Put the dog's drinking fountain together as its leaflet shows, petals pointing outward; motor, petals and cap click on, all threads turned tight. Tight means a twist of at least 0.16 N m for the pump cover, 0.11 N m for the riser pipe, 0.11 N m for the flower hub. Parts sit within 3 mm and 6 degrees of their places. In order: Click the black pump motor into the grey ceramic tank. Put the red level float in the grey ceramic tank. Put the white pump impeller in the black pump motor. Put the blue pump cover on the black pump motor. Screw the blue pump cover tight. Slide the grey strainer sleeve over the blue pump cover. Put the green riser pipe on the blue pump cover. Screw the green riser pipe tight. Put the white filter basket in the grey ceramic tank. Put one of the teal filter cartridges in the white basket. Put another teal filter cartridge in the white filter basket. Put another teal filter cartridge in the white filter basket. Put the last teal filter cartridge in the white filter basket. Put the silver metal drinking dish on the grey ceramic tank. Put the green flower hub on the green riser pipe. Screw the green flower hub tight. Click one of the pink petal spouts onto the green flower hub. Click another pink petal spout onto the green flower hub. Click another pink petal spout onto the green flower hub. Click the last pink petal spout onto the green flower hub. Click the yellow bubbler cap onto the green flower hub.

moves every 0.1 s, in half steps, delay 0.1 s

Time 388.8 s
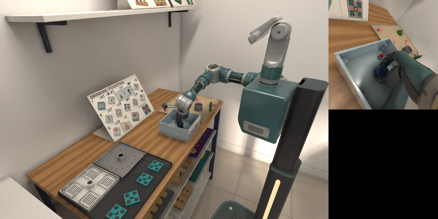C528 R516658491498600500503500600032t510523624i525568625m506572626r490543556l478542551e570591525

R505500497500508498500t499499500i500501500m500501500
R505500495500506498500t499499500i500501500m500501500
R503500495500494498500t500498500i499502500m500502500e500486500
R501498498500460498500t500498500i499501500m500502500e513464511
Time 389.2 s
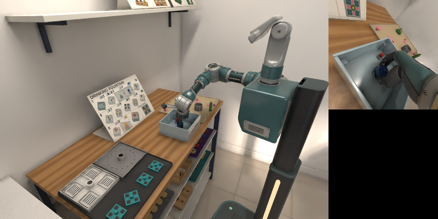C528 R516658491499600500506500600035t509522624i526571625m507574626r490543556l478542551e569589524

R501498498500430500500t506501501i498499500m500498499r500497510l501497509
R503498497500418500500t506508499i498495499m499494498r500497509l501497508
R503496497500426500500t505515497i498492498m499491497r500499504l500499503e543470535
R501498498500456500500t502518496i499490498m500491497r500500497l501500498
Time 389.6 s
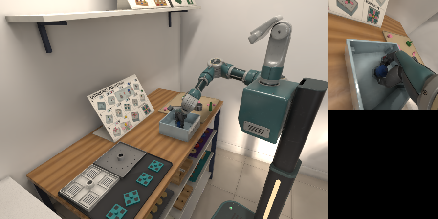C528 R516658490499600500472499596036t513521624i524572626m507574626r490541562l479539556e574583528

Rt498517496r500500497l501501497
Rt495517496m500494498r500500497l501501498
R499498496500510500500r500500497l500500498
R499498496500538500500t494516496l500500498
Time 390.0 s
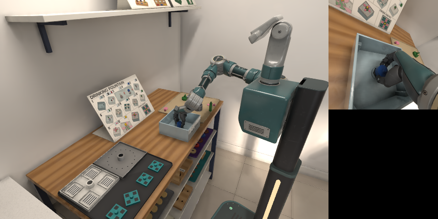C528 R517658491499600500448500585032t518524624i524571625m506571625r490540561l479540555e577580531

R499500496500564500500r500501497l500500498
R500500498500578500500e462530468
R503500497500570500500t502516496i499492498m500491498l500501499
R506500499500542498500t507515497r499501499l500501499
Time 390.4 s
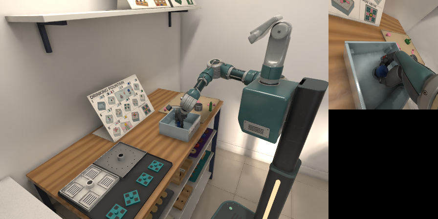C528 R516658490499600500478500598032t510524624i524569625m506573625r490541558l479540553e571585526

Rt510514497i498494498l500501499
Rt511512498i497495499r500501499l500501499
R505500497r500501499
Rt507508499i498496499m500494498
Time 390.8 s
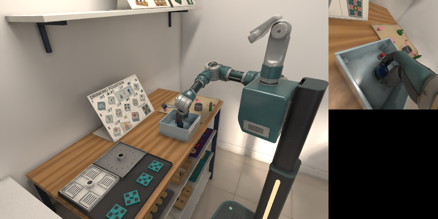C528 R516658490499600500503500600031t508525623i525569625m507573625r490542556l478541551e569587524

Rt501502500i500498500m500499500
R504498499t499500500i500500499m500501500r500499501l500499501
Rt499499500i500501500m500501500
Rt499498500i500501500m500502500
Rt500498500i500502500m500503500
R501500498t502492500i499507500m500506500r500500502l501500502
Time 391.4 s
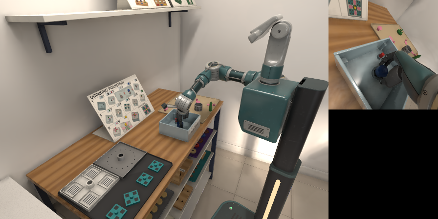C528 R516658490500600500503500600035t507523624i526571625m507575626r490541557l478541552e569587524

Rt505493501i499508500m500504500r500500504l501498503
R501490498t506495501i498505500m499500500r500499503l501499505
R501468498t505498500i498501500
R502448500r500500502l500500503e504454499
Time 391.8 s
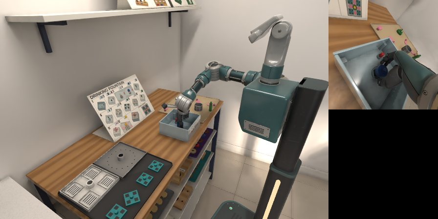C528 R517658490500600499504501600048t510516624i525579625m507580626r490541560l479539554e569587524

R503436505t502500500r500500502e508432498
R513436520t501495500i500504500m500505499r500500502l500500502e523436511
R528446541t501490500i500510500m500510499r500500502e545458533
R542464564t501489500i500511500m500511500r500500502e561460543
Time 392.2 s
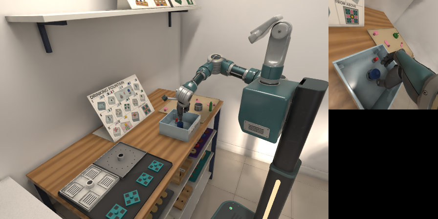C528 R517647492500600500503500600049t514515624i524579625m506578626r490541562l478539558e572575525

R550482583500498500500r500500502e574454544
R556496590r500500502e583468548
R558502589t500499500e590492553
R558504589500498500500e591500547
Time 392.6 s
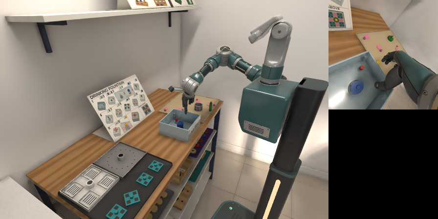C528 R526640507500600500503500600071t515504624i524590625m506590625r490541565l478539559e587567535

R556506590
R556508590502498500500
R558510589
R558512589
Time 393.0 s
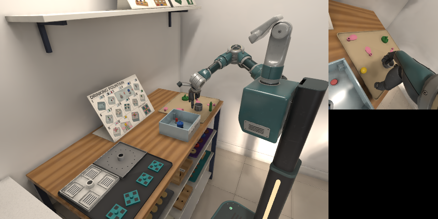C528 R539642529499600499501501600072t515503624i524590625m506590625r490541566l478539559e607568544

R555516588500498500500
R549524577
R537530555
R522528532502500500500
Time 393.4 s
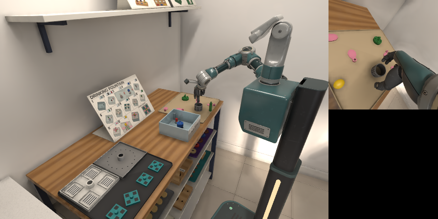C528 R551646548499600499500501600072t515503624i524590625m506590625r490541566l478539559e627572548

R507514513
hold
hold
R501498496
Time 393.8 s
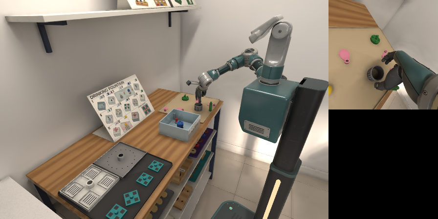C528 R553649552500600500500500600072t515503624i524590625m506590625r490541566l478539559e630575549

R501504498
R501516498
R500526498
R499530496
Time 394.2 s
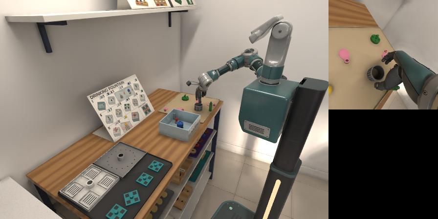C528 R554651552500600500500500600072t515503624i524590625m506590625r490541566l478539559e630575549

R499528496t500506500i500495500m500495500
R501524496t500511500i500489500m500489500
R501518496t500512500i500488500m500488500
Rt500504500i500498500m500498500r500500499
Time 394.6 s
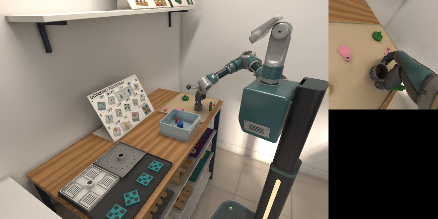C528 R554656552500600500500500600066t515507624i524587625m506587625r490541566l478539559e628578549

Rt500507500i500498500m500498499r500500497l501500497
Rt500508499
Rt500509499i499495499m500496499r500500497
Rm500495499r500500497l501500498
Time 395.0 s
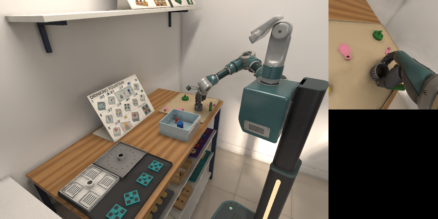C528 R554658552500600500500500600052t515514624i524581625m506581625r490540563l479539557e628579549

Rt501508499l500500498
Ri500495500r500500497l500500498
Rl500500498
Rr500501497l500501498
hold
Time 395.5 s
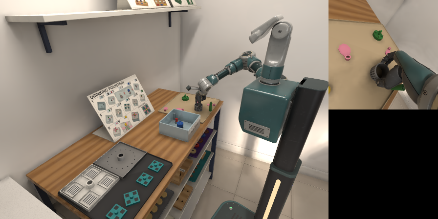C528 R554658552500600500500500600052t515514624i524580625m506581625r491540559l479539554e628579549

R499488496e500486498
R496464493r499501498l500501499
R486442476500498500500
R475434453500494500500
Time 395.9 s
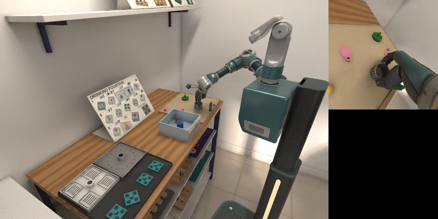C528 R553653551499600500500500600052t515514624i524580625m506581625r490542557l478541552e628577549

R462436433500492500500
R453444423500490500500e446468488
R450454417500490500500e435470484
R449460413500490500500e428474480
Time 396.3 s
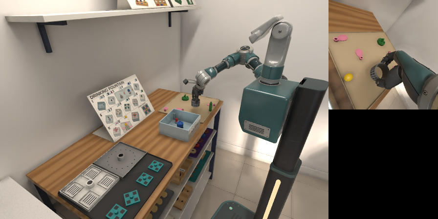C528 R545641537499600500493500600052t515514624i524580625m506581625r490542556l478541552e621570547

R448464409500490500500e425478476
R448468409500490500500e423478471
R446472410500490498500e422480467
R446476410500488498500e421484461
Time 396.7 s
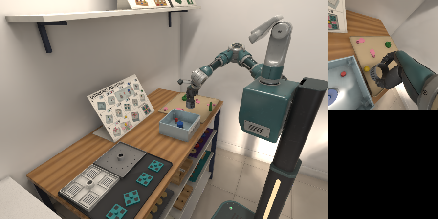C528 R534634519500600500486500599052t515514624i524580625m506581625r490542556l478541552e604565542

R446482408500488500500e423490458
R448494407500490500500e422498455
R451510413500490500500e426506456
R458530426498490500500e435518460
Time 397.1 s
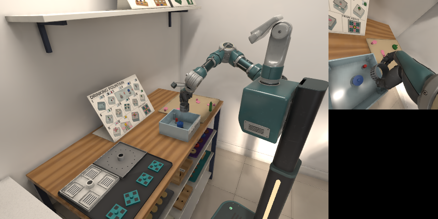C528 R524631502500600500479500598052t515514624i524580625m506581625r490542556l478541552e587562533

R469544446
R483548471500496502500
R493538487
R501520494
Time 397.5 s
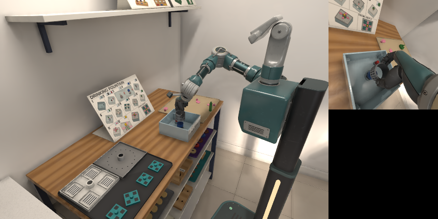C528 R517639491500600500474500597052t515514624i524580625m506581625r490542556l478541552e576567526

hold
hold
hold
R500508500498500500500
R498518500
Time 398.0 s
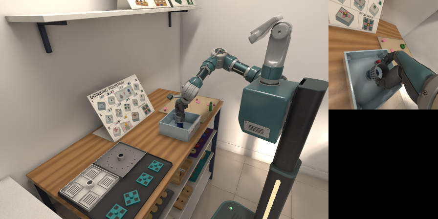C528 R517642490500600500474500597052t515514624i524580625m506581625r490542556l478541552e575568526

R500530500
R499538496
R501542496
R501540498e491520498
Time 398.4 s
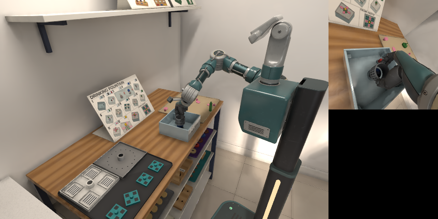C528 R517647491500600499474501597052t515514624i524580625m506581625r490542556l478541552e574572526

R500532498e493514497
R500524498
R501520496
R501516498
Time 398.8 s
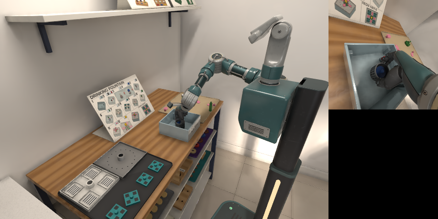C528 R517655491500600499474501597052t515514624i524580625m506581625r490542556l478541552e573576526

R501510498
hold
hold
R500498498t501507500i499496500m501497500r500501500l500501499
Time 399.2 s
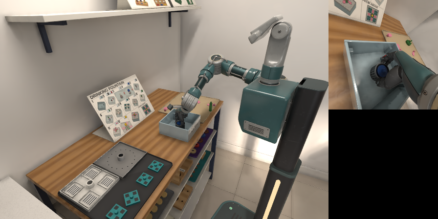C528 R517657491499600499474501597052t515514624i524580625m506581625r490542556l478541552e572577526

R500496498t500502500i500499500m500499500l500501500
Rt500499500i500501500m500501500r500499500l500500501
Rt500499500i500501500r500499500l500499501
Rt500498500i500502500m500502500
Rt500498500i500503500m500503500
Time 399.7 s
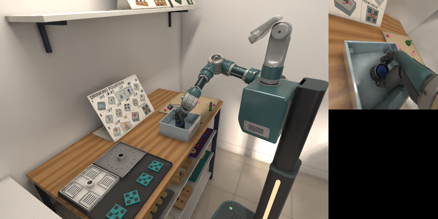C528 R517657491499600499474501597055t515512624i524581625m506582625r490542556l478541552e572577526

Rt500494500i500506500m500506500r500500501l501500501
R501492498t500495500i500504500m500504500r500499502l501498503
R501468496r500499506l501499503
R499440496r500499504l501498503
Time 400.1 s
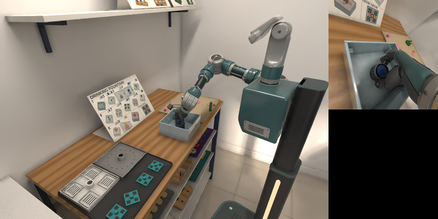C528 R517656491499600499474501597065t515507624i524587625m506587625r490541558l478540553e573577526

R499420496r500500503l501499503e517452504
R500416498r500500502e519448502
R500432498r500500502l500500502
R501454496r500500502l500500502
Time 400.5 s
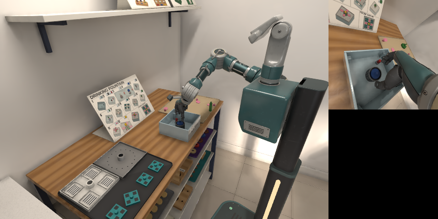C528 R517641491499600499474501597066t515506624i524587625m506587625r490540563l479539557e576568526

R501478498r500500502
Rr500500502
hold
hold
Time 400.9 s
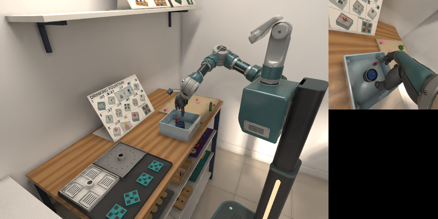C528 R517635491499600499474501597066t515506624i524587625m506587625r490540565l479539559e577565526

R499500496l500500501 B500501500
B498507500
B496516500
R498500492500500500500 B494527500
B492538500
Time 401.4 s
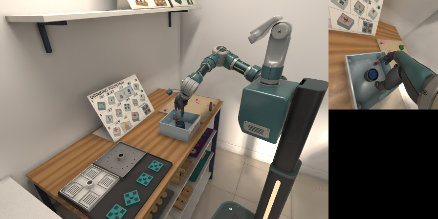C528 R516636489499600499474501597066t515506624i524587625m506587625r490540566l478539560e575565524

B490547500
B488553500
B487558500
B486562499
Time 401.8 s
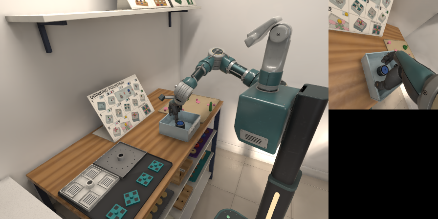C528 R506636471500600499474501597066t515506624i524587625m506587625r490540566l478539560e565565507

B485565499
B485565500
B485564500
B486561500
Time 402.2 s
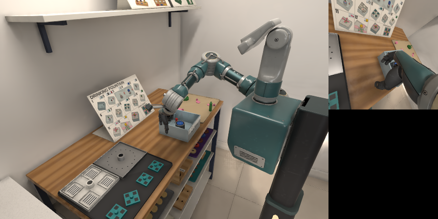C528 R492636447499600499474501597066t515506624i524587625m506587625r490540566l478539560e552565483

B488556500
B489550500
R502500501 B491543500
B492534499
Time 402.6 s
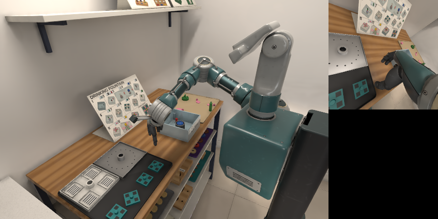C528 R479636426500600499474501597066t515506624i524587625m506587625r490540566l478539560e540565462

B495524500
B497514500
hold
hold
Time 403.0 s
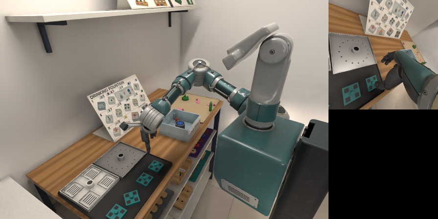C528 R474636416500600499474501597066t515506624i524587625m506587625r490540566l478539560e534565452

hold
hold
hold
hold
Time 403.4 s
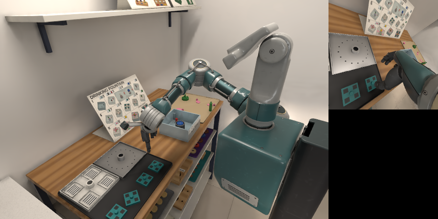C528 R474636417499600499474501597066t515506624i524587625m506587625r490540566l478539560e534565452

hold
hold
R514496515500496500500t500502500i499498500m500498500
R530494534500492500500t500508500i499493500m500493500
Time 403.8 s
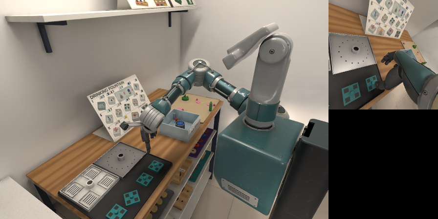C528 R474636416499600499474501597066t515506624i524587625m506587625r490540566l478539560e534565452

R549494560500486500500t500512500i500488500m500488500
R563498578500482500500t500512500i500488500m500488500e600496561
R569502587500480500500t500510500i500495500m500494500e616498559
R569502587500480500500t500502500i500495500m500495500
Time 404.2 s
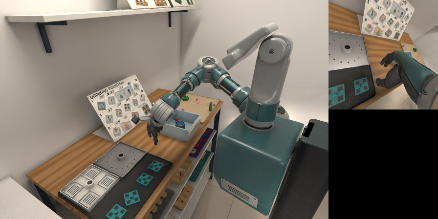C528 R481635426500600499467501594047t515515624i524577625m506578625r490540566l478539560e549564462

R569502585502480500500t500502500
R567504585502480500500t500503500l500500499
R567506585500480500500t501514497i499493498m500494498r500500498l501501498e641522523
R569504585500480500500t500501500i500499500m500499500r500500501l501500500e642528510
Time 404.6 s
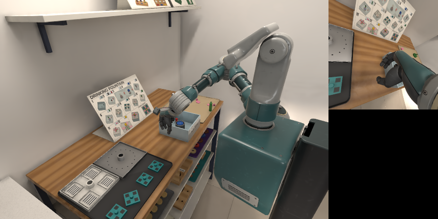C528 R498636447500600499452501587034t515522624i524571625m506571625r490540566l478539560e577567472

R569504585502478500500m500501501r500500501e639532498
R569506585502478501500i500503501l500500501e637538487
R569506585500480502500
R569506587500480500500i500501500
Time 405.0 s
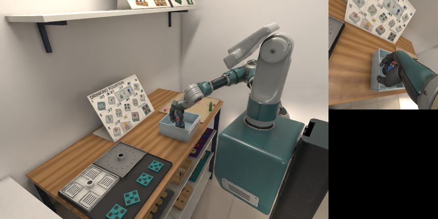C528 R512637466499600499438500579031t515524624i524569625m506570625r490540566l479539560e606573472

R569506587502480500500
R567506585502480500500
R569506585500480500500
R569506585500480500500
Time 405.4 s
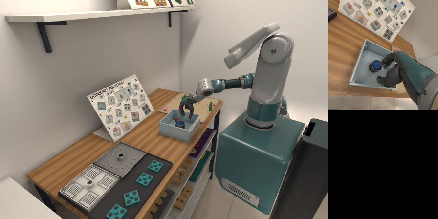C528 R526638485499600499428500569032t515523624i524570625m506570626r490540566l479539560e628582465

R569504587502480500500
R567504585502478500500
R569506585502478500500
R569506585502480500500
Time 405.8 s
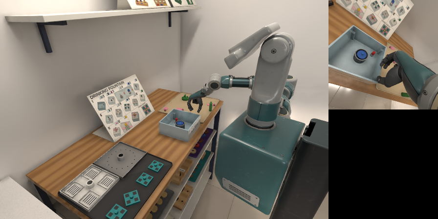C528 R541639504499600499418500557033t515523624i524570625m506570626r490540566l479539560e638588459

R569504585502480500500
R569506585502478500500
R567506585502478500500
R569506585502480500500e468486520
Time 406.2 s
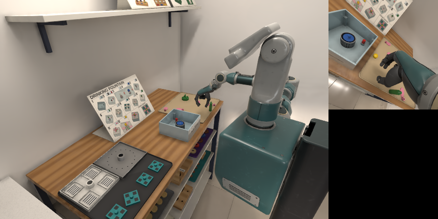C528 R555641523499600499410500544033t515523624i524570625m506570626r490540566l479539560e639589458

R569508583502480500500e453482529
R566508579502480500500e443486536
R552510564502484500500e442496532
R537512543502488500500e448498524
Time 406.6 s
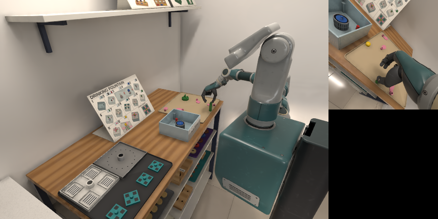C528 R569643541499600499405499531033t515523624i524570625m506570626r490540566l479539560e630586464

R519506520
hold
hold
hold
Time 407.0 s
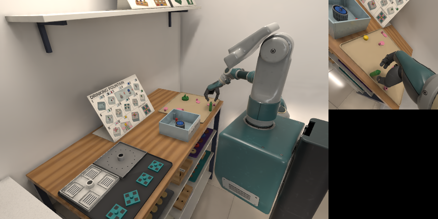C528 R574645548499600500403499525033t515523624i524570625m506570626r490540566l479539560e624585467

hold
hold
R499512494
R499524494
R499530496
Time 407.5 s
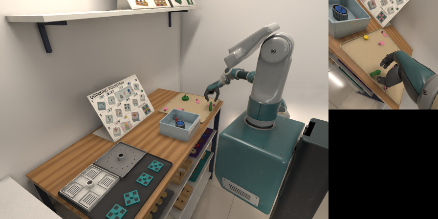C528 R574646547499600500403499525033t515523624i524570625m506570626r490540566l479539560e624586467

R499530496t500503500i500497500m500497500
R499528496t500509500i500492500m500491500
R501522496t500512500i500488500m500488500
R501512494t500503499i500498499m500498499r500500499
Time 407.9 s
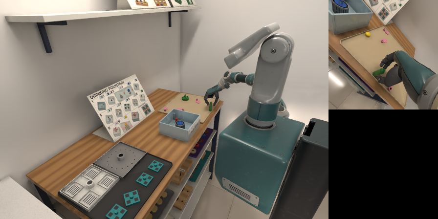C528 R574653548499600500403499525026t515526625i524567626m506566626r490540566l479539560e623588468

Rt500507498i499496499m500496498r500500497l500500498
Rt501507498
R501498496r500500497l501500497
Rt500506499i500497499r500500497
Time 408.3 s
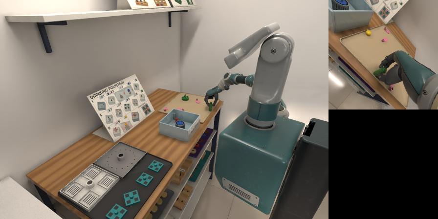C528 R574655547499600500403499526014t515532624i523562625m506561625r490540564l479539558e622588468

Rr500500497l501501497
Rr500500497
Rl500500498
Rr500501498l500500498
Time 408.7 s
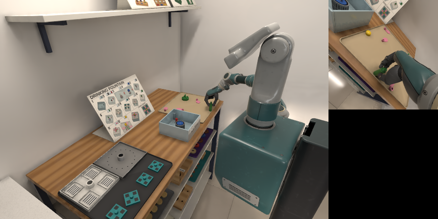C528 R574655547499600500403499526014t515533624i524561625m506561625r490540560l479540554e622588468

hold
R499494496
R496470493500498500500r499501499l500501499
R491444488500494500500
R480430476502482500500
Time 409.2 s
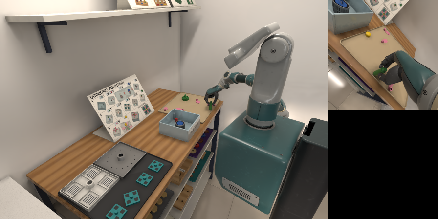C528 R574653547499600499403499525014t515533624i524561625m506561625r490541558l479540553e623588468

R467432465500470500500
R459444458500464498500
R458460459500464498500
R457470457500464500500
